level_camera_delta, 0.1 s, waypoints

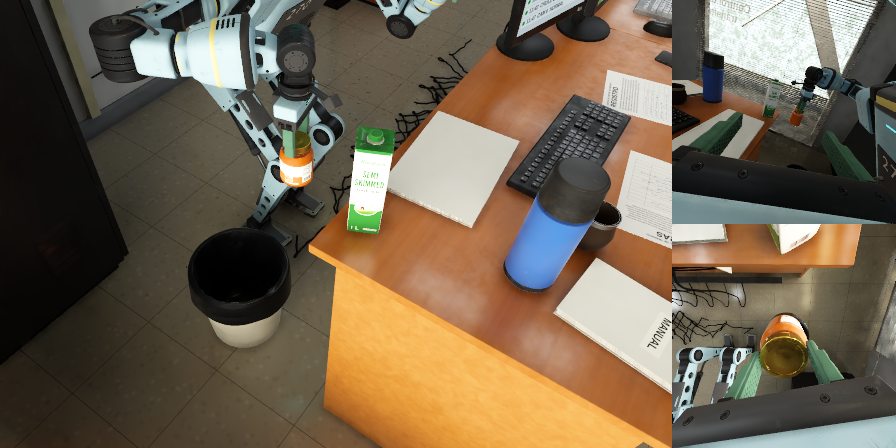R -43 703 845, 0 100 0, -34 1 -94, 60. L 263 556 1257, -37 7 -93, -93 -7 36, 110. Camera 1573, 4 75 66, 100 -5 0

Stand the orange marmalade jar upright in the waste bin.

R450527501500502500490 L500500500
